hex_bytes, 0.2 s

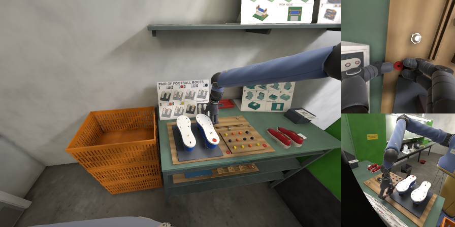R 298 625 656, 0 100 0, 22 0 -98, 20, tips 0 -22 159, 15 20 160, -15 20 160. Base. Camera 639, 0 64 77, 100 0 0

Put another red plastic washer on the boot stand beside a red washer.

801807803800800800E108008257FC8007E47FE8007E47FF800800800
